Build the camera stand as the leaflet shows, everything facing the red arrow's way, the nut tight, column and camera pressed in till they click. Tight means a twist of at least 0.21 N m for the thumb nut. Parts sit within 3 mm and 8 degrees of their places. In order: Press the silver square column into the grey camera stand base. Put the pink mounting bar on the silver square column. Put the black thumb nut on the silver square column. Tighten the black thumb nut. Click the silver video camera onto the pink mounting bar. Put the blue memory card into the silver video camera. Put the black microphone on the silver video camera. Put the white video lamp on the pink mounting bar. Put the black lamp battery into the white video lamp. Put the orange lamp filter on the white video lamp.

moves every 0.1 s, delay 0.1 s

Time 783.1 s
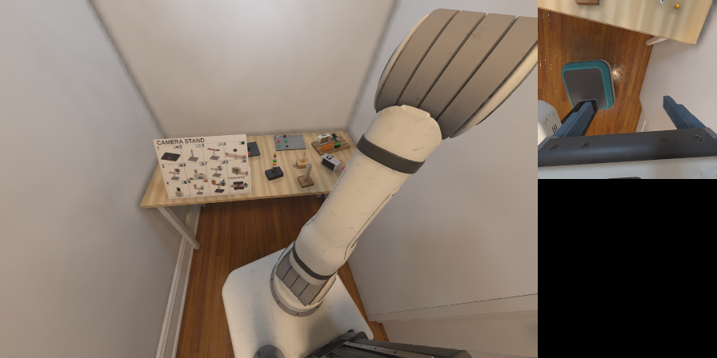C550 R604628355500600499593500538110e547520300

hold
B503500498
B509500494
B518500487
B527499478
B536499470
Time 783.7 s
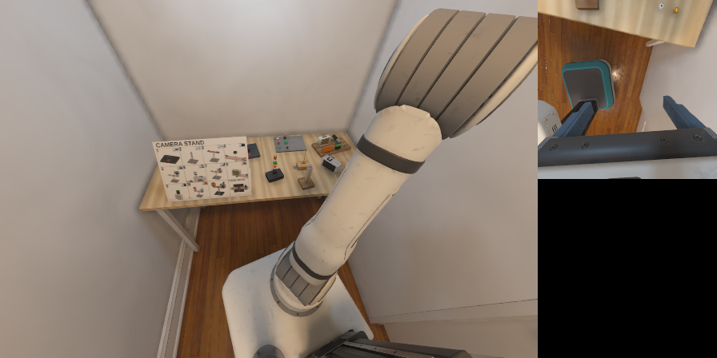C550 R604628355500600499593500538110e547520300

B542499464
R500500500 B548499460
B552498455
B553498453
R500500500 B552497450
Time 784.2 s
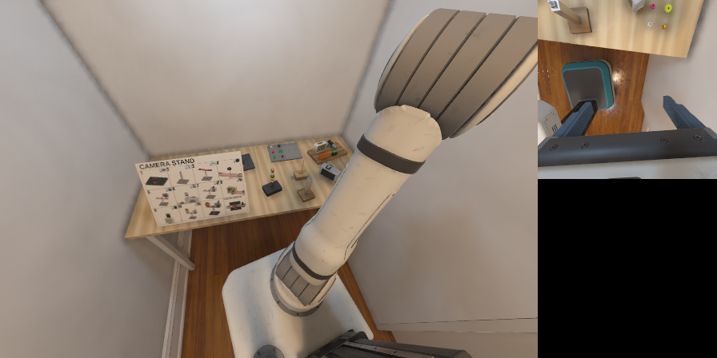C550 R604628355500600499593500538110e548520298

B550497450
R501500499 B546496454
B540496460
B533496467
B525495478
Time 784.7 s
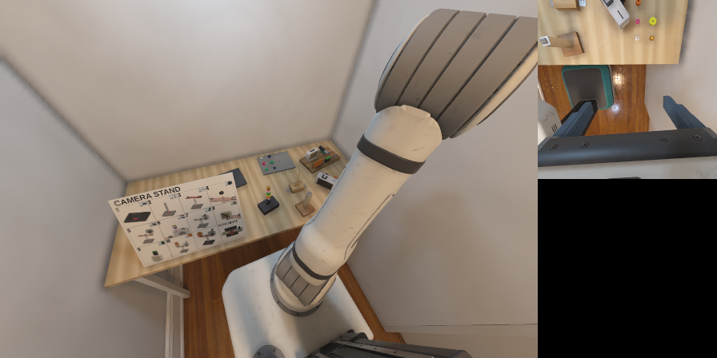C550 R604628355500600499593500538110e547520300

R500500500 B515495490
R499500500
hold
hold
hold
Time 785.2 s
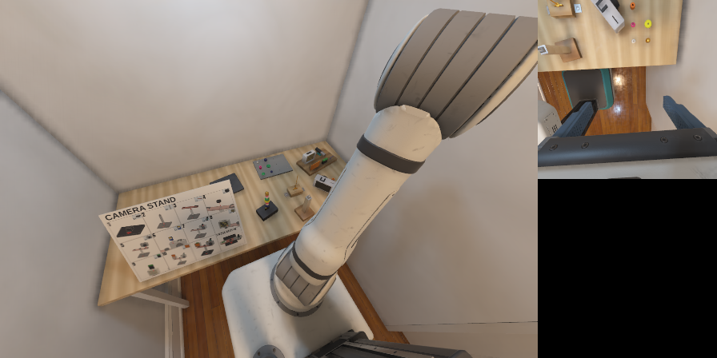C550 R604628355500600499593500538110e547520301

R493495500500506500460 B500500500
R484491500500513500460
R471499502500521500460
R460512503500527500460
R452519503500533500460
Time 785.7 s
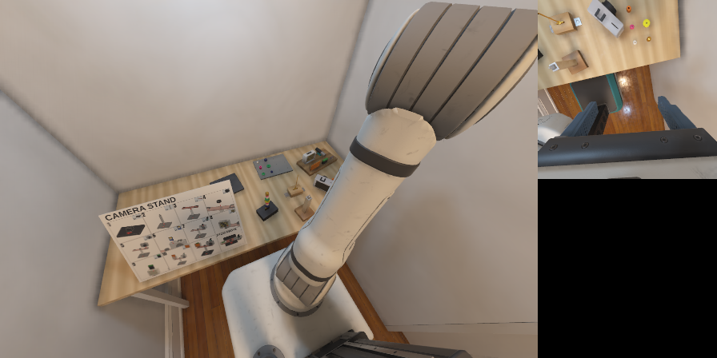C550 R595627356500600499599500516090e543518298

R447519502500536500463
R445517502501537501500
R445516503501538501500
R445514503501538501500
R445513503500537501500
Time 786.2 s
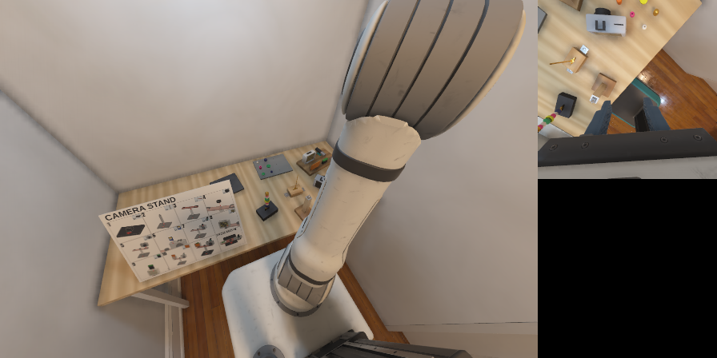C550 R565637357501600500585499447048e533517295

R449514502500534501500
R457517502500530501500
R472520502500521501500
R486520501501512501500
R496514500
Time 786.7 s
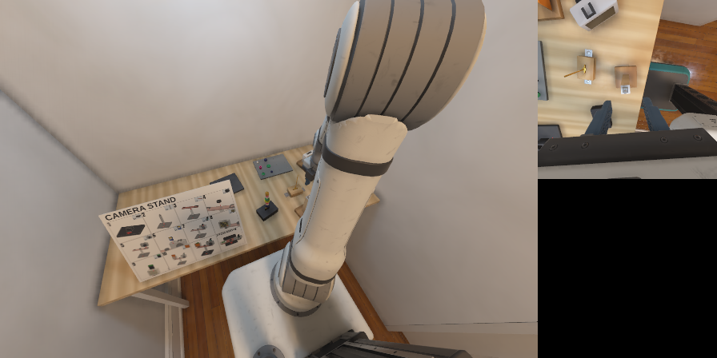C550 R547645358501600499554499416048e530517298

R499505500
hold
hold
R501510501
R501521501
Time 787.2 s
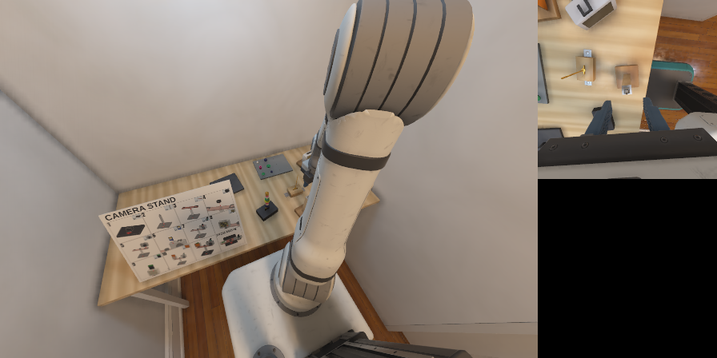C550 R546649359500600500553500415048e531518302

R501528502
R501530502499501500500
R502530501
R502530501
R501525501
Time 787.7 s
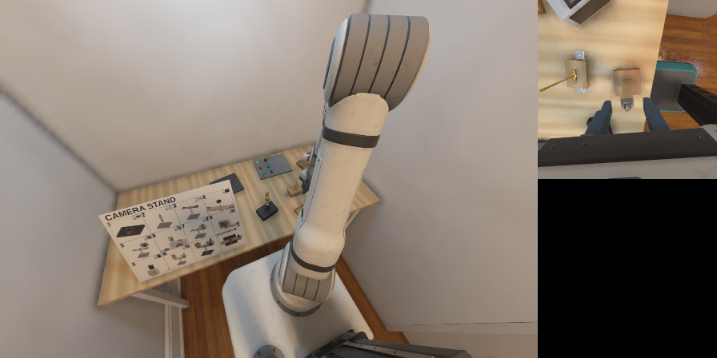C550 R547665359500600499552499415048e535523318

R500520500
R500511500
hold
hold
hold
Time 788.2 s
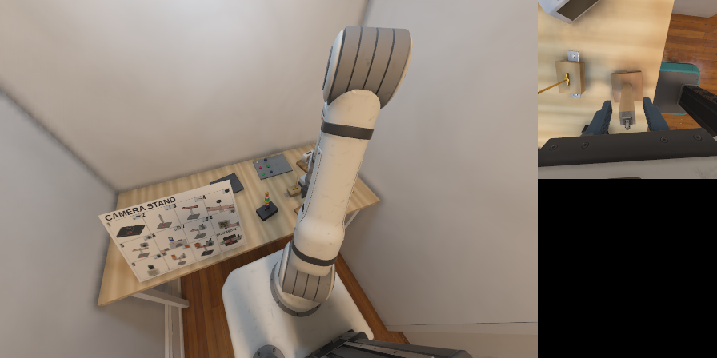C550 R547670359500600499552500415048e537526323

hold
R500500500500500500460
R500500500500500500460
R500500500500500500460
hold
R500500500500500500462
hold
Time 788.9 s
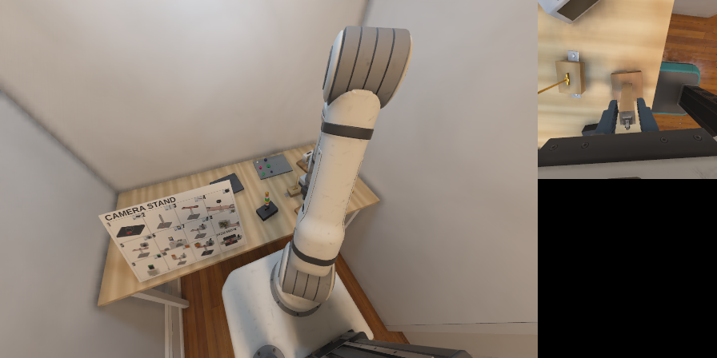C550 R547670359500600499552500415025e537526323

hold
hold
R500495500
R500486500
R500478500
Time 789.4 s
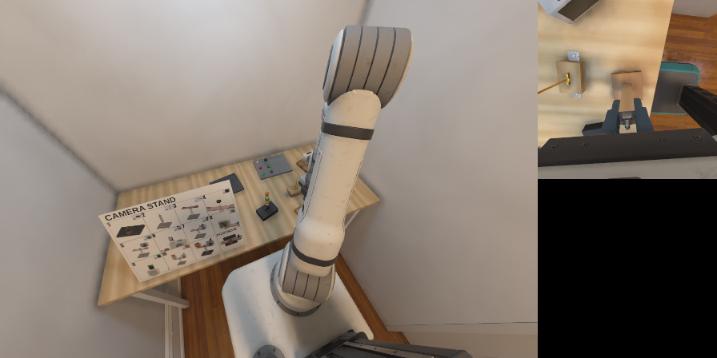C550 R547668359500600499552500415020e536525321

R500475499
R500480500
R500489500
hold
hold
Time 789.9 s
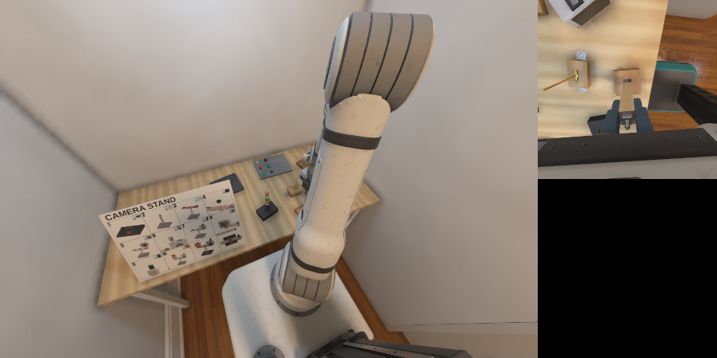C550 R547660359500600499552500415020e534521313

R500500500
R496496502
R489488506
R477486511
R463490518
R452495523
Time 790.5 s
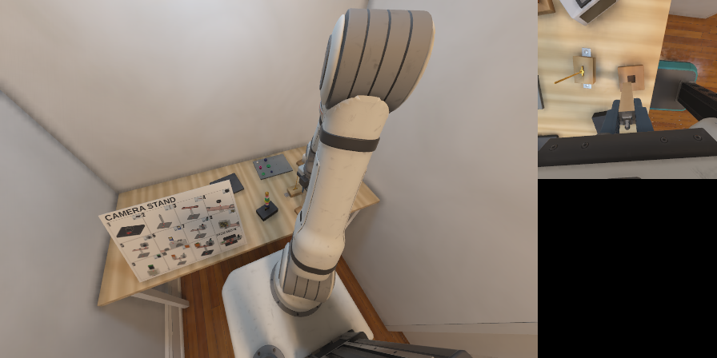C550 R540656363500600499552499415020e530520312

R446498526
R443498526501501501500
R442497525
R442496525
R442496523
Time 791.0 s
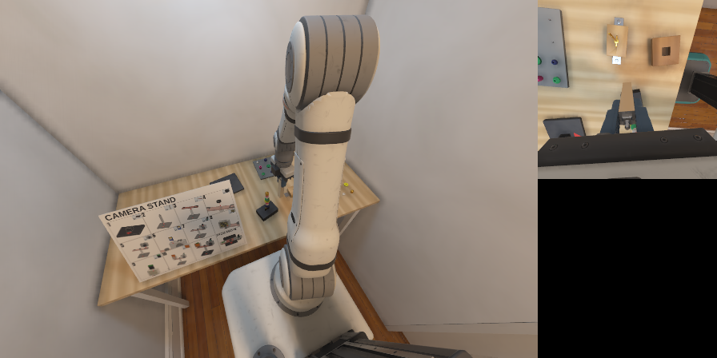C550 R512654376501600500551500414020e518523319

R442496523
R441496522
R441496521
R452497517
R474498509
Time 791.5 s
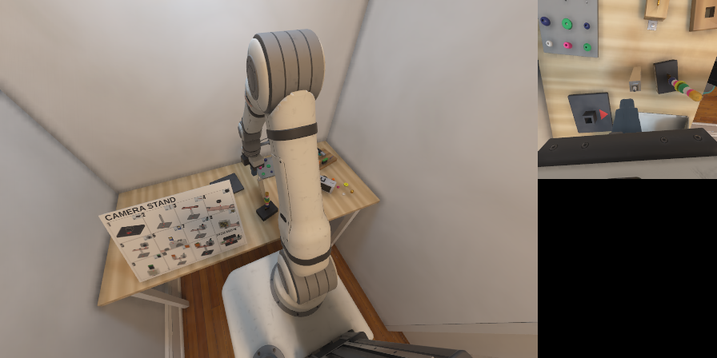C550 R482652387501600500551500414000e505529326

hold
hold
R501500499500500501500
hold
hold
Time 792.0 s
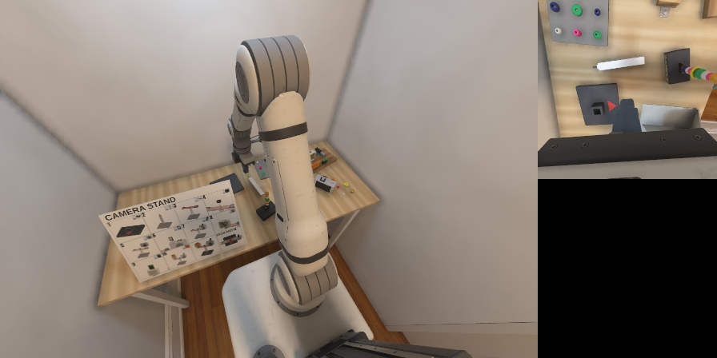C550 R479652389500600500551500414000e505529326

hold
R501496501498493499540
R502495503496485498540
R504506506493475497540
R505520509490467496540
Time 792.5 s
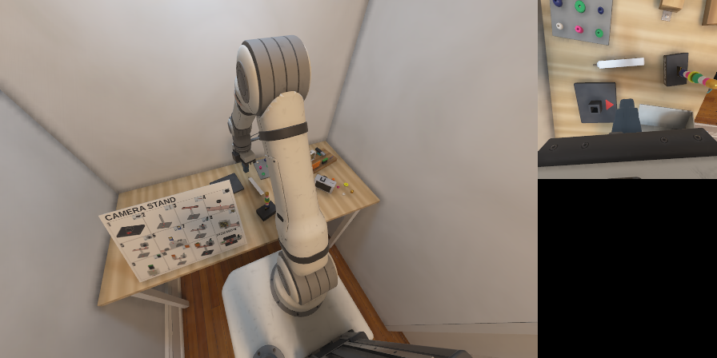C550 R479651390502600497563496422007e504531329

R506528511487462496533
R506529512485460497500
R506527511484459499500
R506525511482460501500
R506523511481460503500
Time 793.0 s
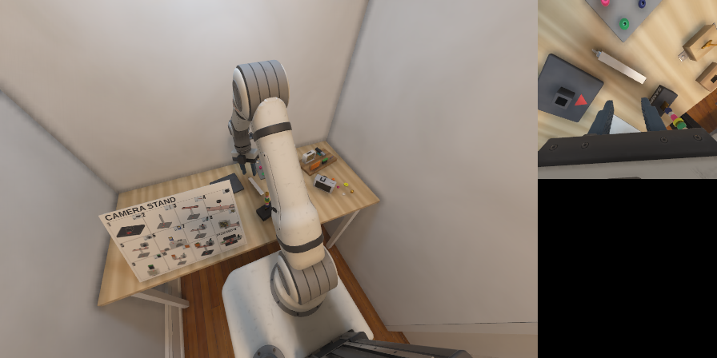C550 R482665395515596476597480484044e498547347

R506523511481461505500
R506523511482464507500
R505524510483468507500
R503525506488478506500
R501524503494488504500
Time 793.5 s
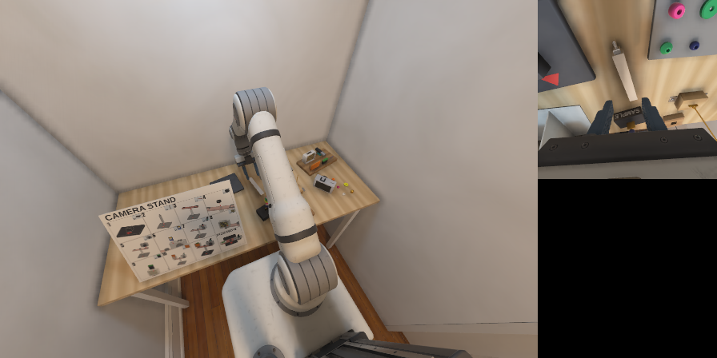C550 R485677400527587459587496549044e494565360

R501515501498495502500
hold
hold
hold
hold
R500511500
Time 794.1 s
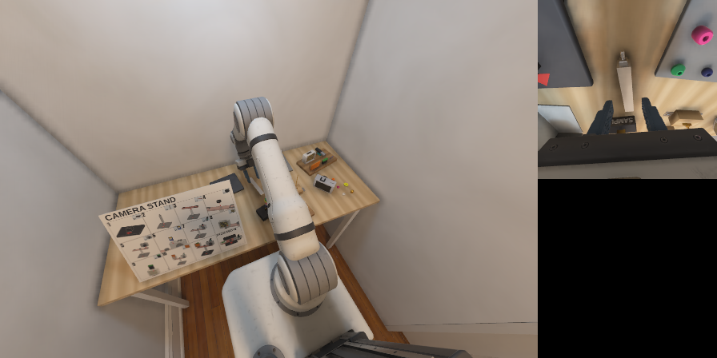C550 R485682401527587458583500555044e493568362

R500522500
R500525500
R500520500
R500512500
hold
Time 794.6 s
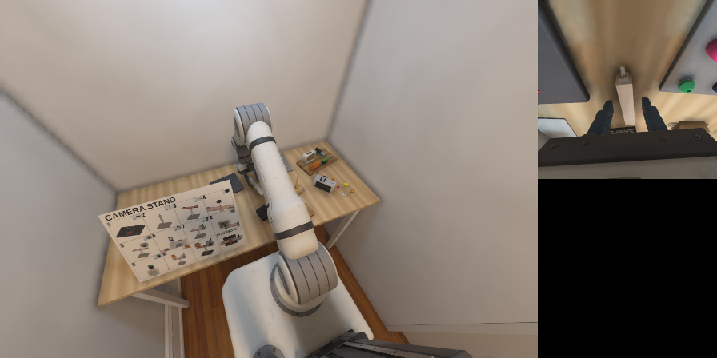C550 R485692401527587458584500555044e492575365

R500500500
hold
hold
hold
R500500500500500499460
R500500500500500499460
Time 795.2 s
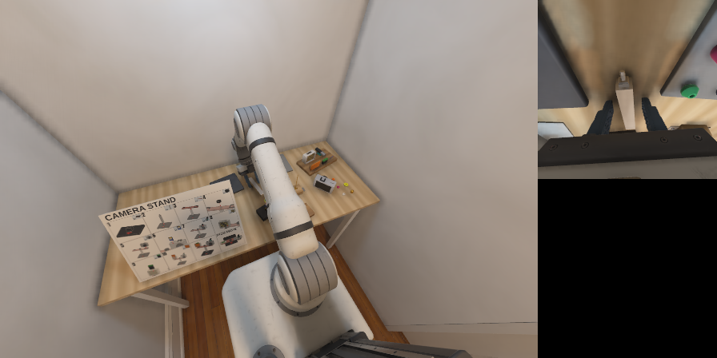C550 R485693401527587458584500555044e492575365

R500500500500500500460
hold
R500499500500500500466
hold
hold
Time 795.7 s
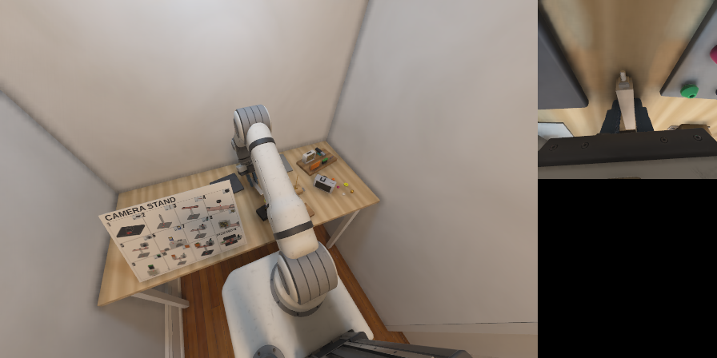C550 R485693401528586458584500555020e492575365

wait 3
R501494499
R501484499
R500477500
R500475500
R500481500
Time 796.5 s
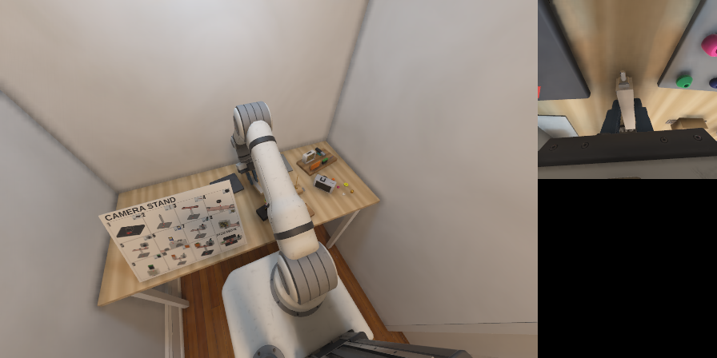C550 R485686401528587458584500555019e493570362

hold
hold
R500500500
hold
R500494499499497504500
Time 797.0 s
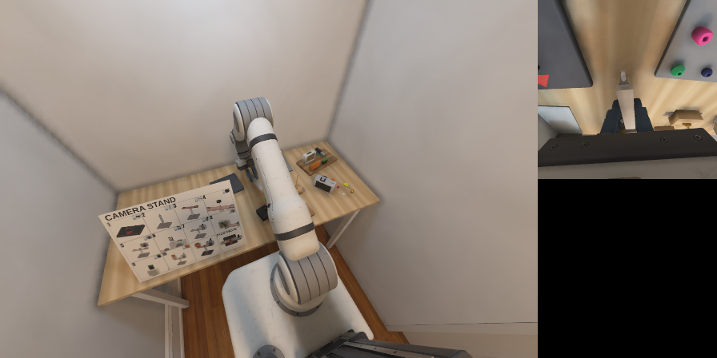C550 R485683401528586458584500555019e493568361

R500486499498493510500
R500483497496487519500
R500487495495482529500
R501492495495480536500
R501493495497479539500
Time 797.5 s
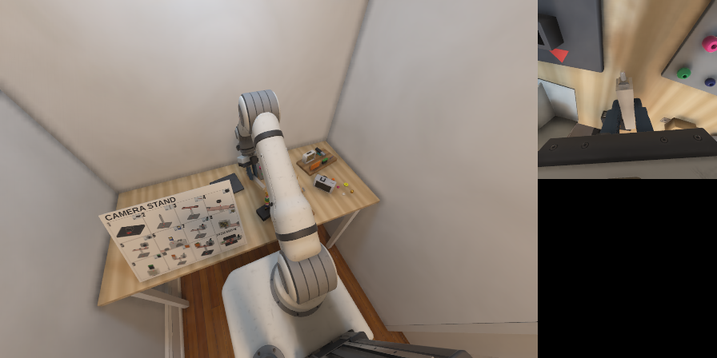C550 R485678400512590457570523568019e499562360

R500491495500479539500
R499490495503480539500
R500488496506480540500
R501488495508481540500
R501486495510481539500
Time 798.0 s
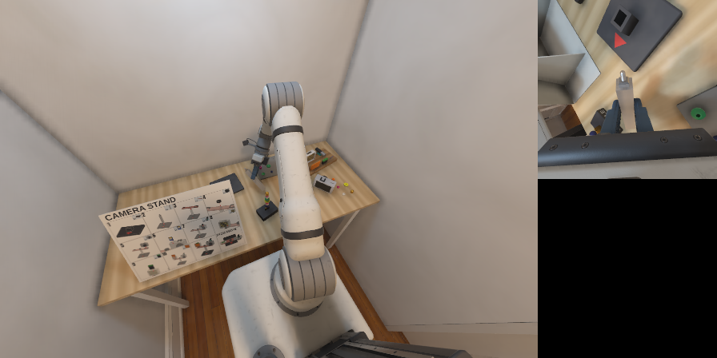C550 R485673397462580454505551586019e516557360

R501483495513482539500
R502484495516483538500
R503490495518484537500
R503501496516487530500
R502514498511492518500
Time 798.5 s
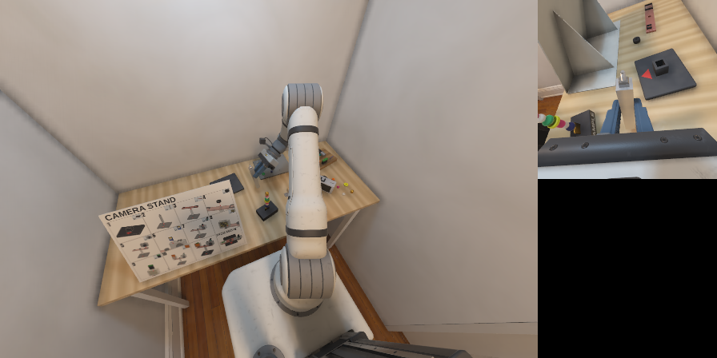C550 R486666395431557455457517588019e525560363

R501517499505497508500
R500510499502499502500
hold
hold
hold
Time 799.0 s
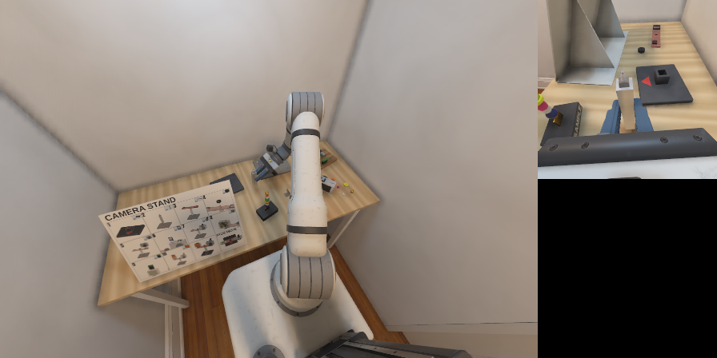C550 R486671394425550456449500586019e528566366

R500502500
R500504500
R500505500
R500504501
R501503500
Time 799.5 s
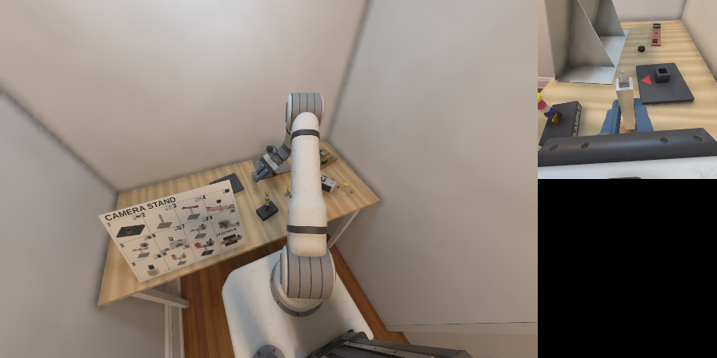C550 R486673394425550456449500586019e528567367

R501503500
R500503500
R500502500
hold
hold
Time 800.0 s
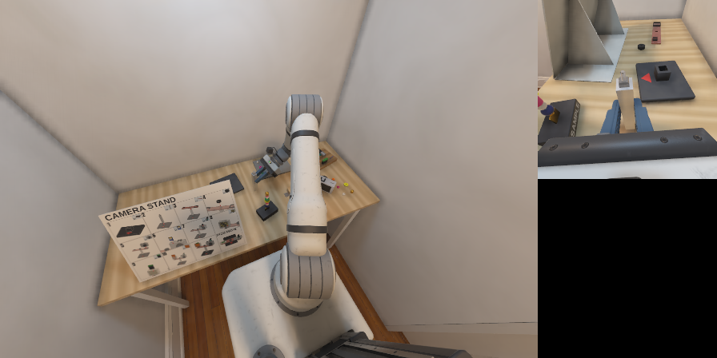C550 R486675394425550456449500586019e528568367

R500501500
R500502500
hold
hold
R500501500500500500525
R500500500
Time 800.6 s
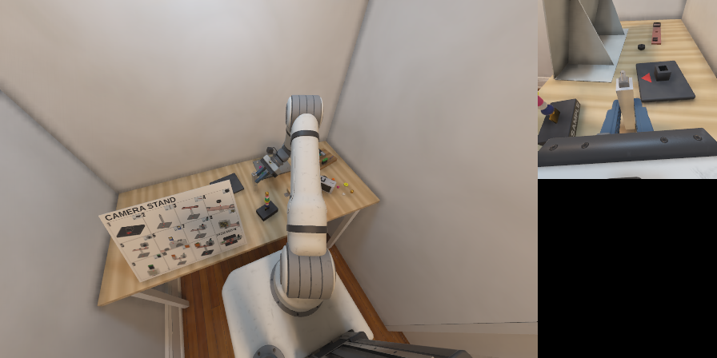C550 R486675394425549455449500586019e528569368

hold
R499498499
R500489499
R500479500
R500472500
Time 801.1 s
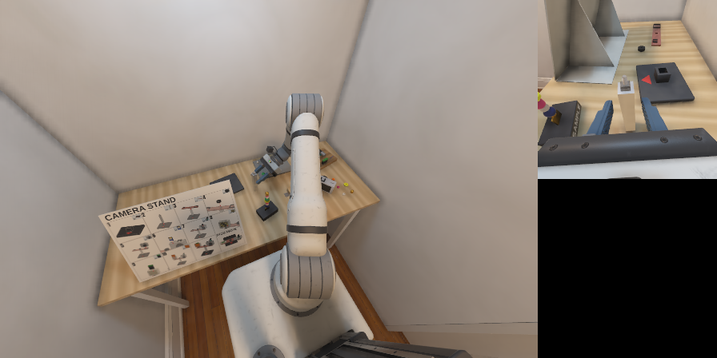C550 R486670394425549456449500586044e528565366

R500469500
R500467499
R500468500
R500472500500500500500
R500478500
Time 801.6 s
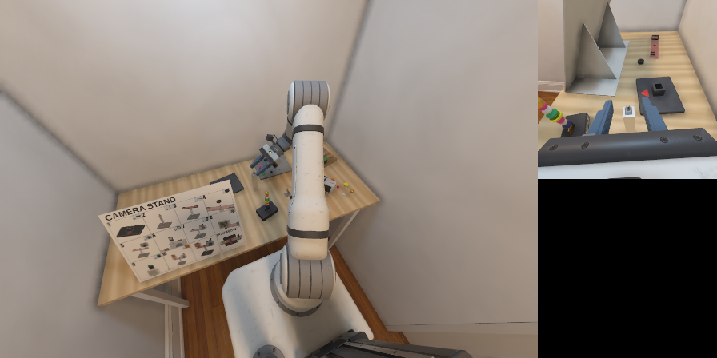C550 R486655394425550456449500586044e528555359

R500487499
hold
R500499500
hold
R500498500501500499504
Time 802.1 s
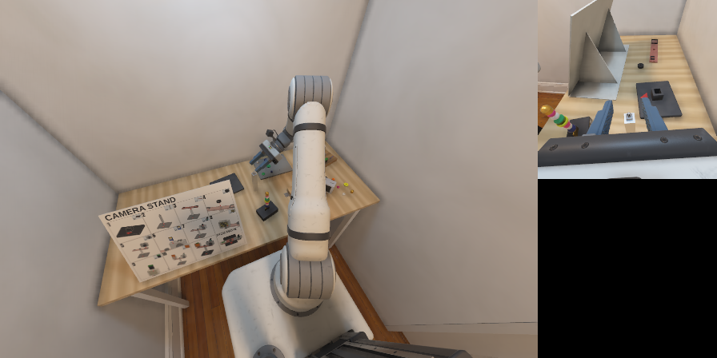C550 R486651394425550456449500586044e528553357

R500492499503500496500
R499486499506500490500
R499490499512500479500
R501499499517500470500
R503504500521500464500
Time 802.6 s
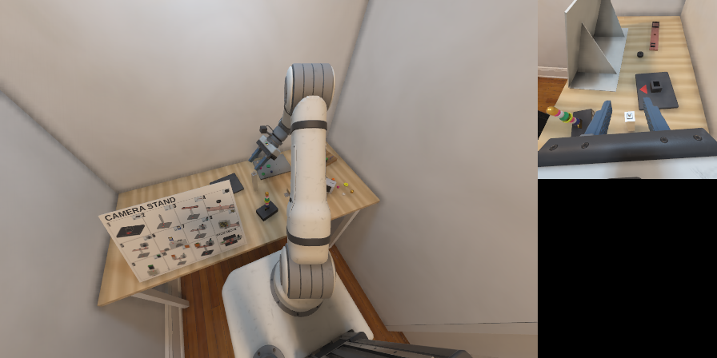C550 R486648394443574466449500586048e522541346

R505503502523500462500
R502498501523500462500
R499496500520500466500
R497505500514500477500
R498516500508500488500
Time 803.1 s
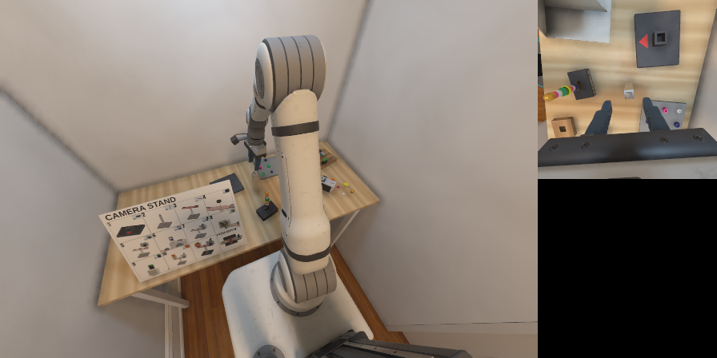C550 R487649395496600498449500586048e510529329

R500516500
hold
hold
hold
R500508500
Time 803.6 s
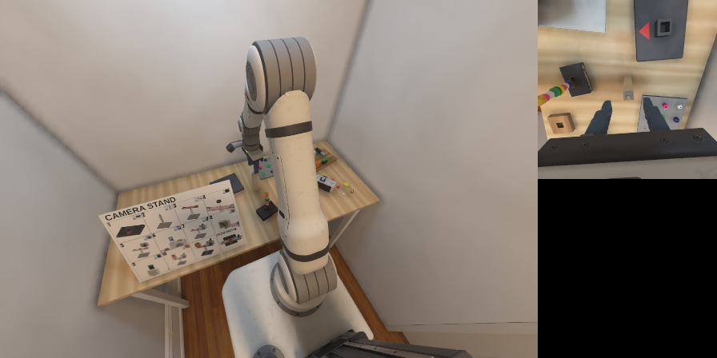C550 R487653394500600500449500586048e508530329

R500517501
R500524501
R501525501
R501525501
R501525501
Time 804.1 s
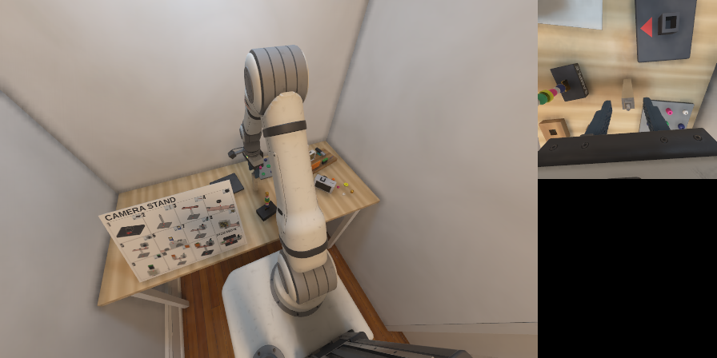C550 R487664395500600500449500586048e506535336

R500522500
R500516500
R500508500
hold
hold
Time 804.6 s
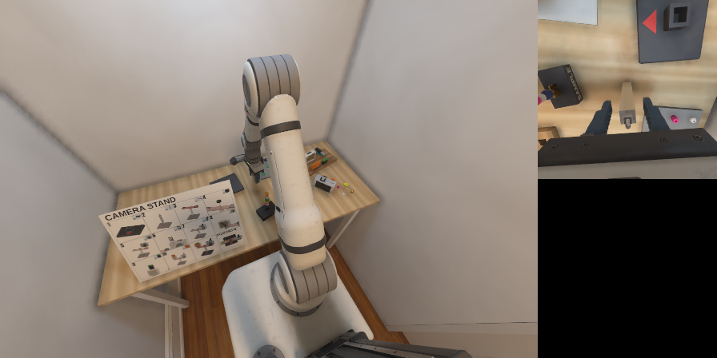C550 R487671395500600500449500586048e505539340

R500500500500500500460
R500500500500500500460
R500500500500500500460
R500499499500500500463
hold
hold
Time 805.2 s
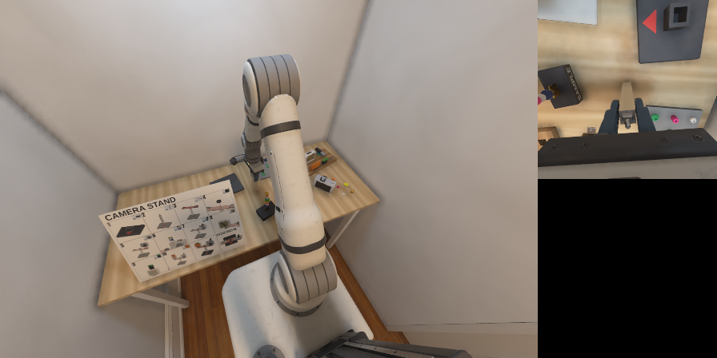C550 R487671395500600500449500586020e505539340

R500498500
R500491500
R500482500
R500476500
R500475500
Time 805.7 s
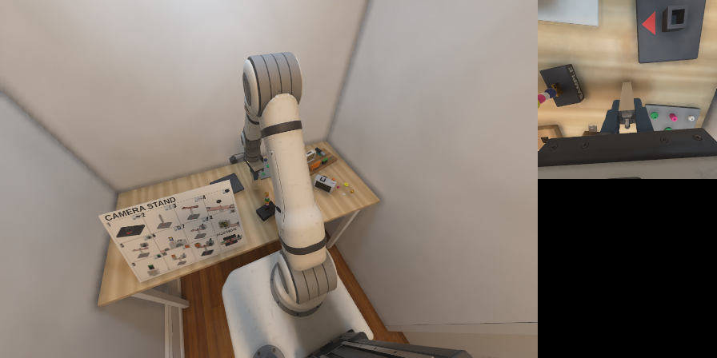C550 R487668395500600500449500586020e505537338

R500484500
R500493500
hold
hold
R496492500500506500500
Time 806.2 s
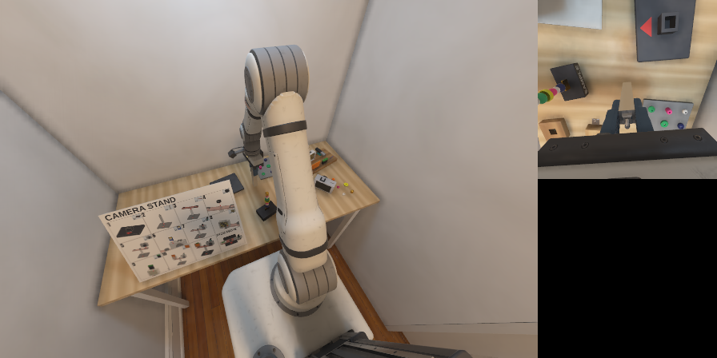C550 R487661395500600500449500586020e507534334

R491485501500513500500
R482486502500523500500
R474492502500531500500
R467495504500537500500
R464495504500540501500
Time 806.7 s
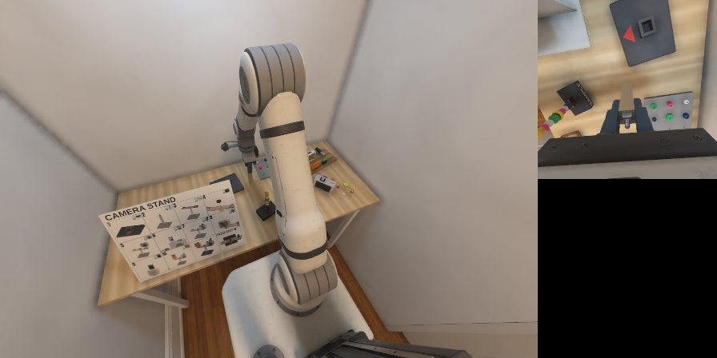C550 R478656396500600500484500599020e502534332

R463493504499541501500
R463492504499542501500
R463490504500542500500
R464489504500541500500
R466490504500539501500
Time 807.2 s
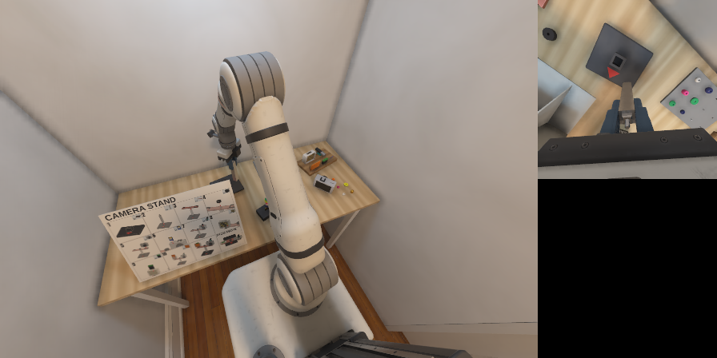C550 R461653398501600500549500587020e495536333

R470495503500534501500
R480506502500524501500
R490514501500514501500
R497512500500507500500
R499504500500502500500
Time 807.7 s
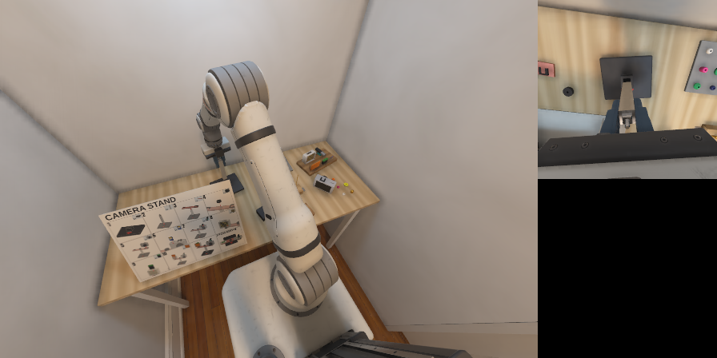C550 R448654399500600500586500551020e489541335

hold
hold
R501507500
R501513499
R500513499
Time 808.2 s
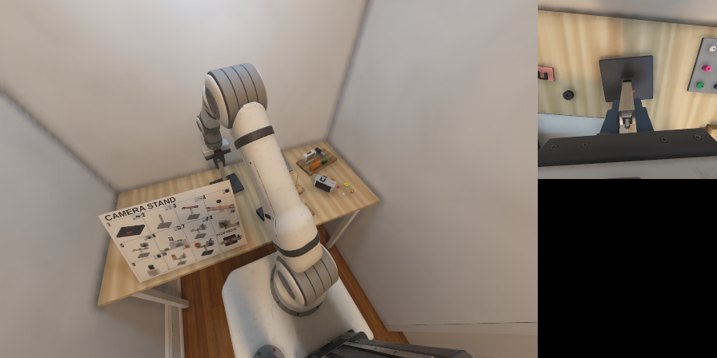C550 R448657400500600500586500550020e488542337

R500508500
R500506500
R500506500500501500500
R500507500
R500506499
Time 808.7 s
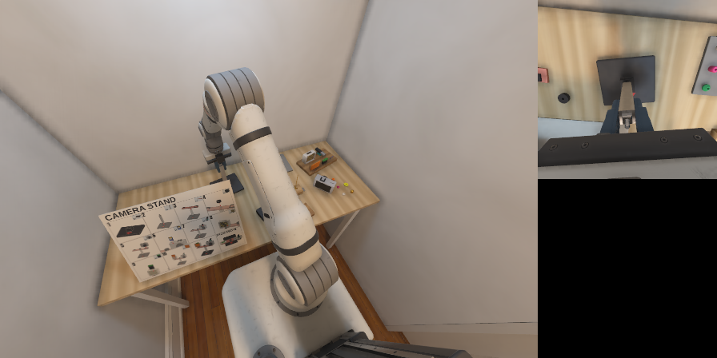C550 R448661399500600500587500550020e487544338

R501504499
hold
R500499500
hold
hold
hold
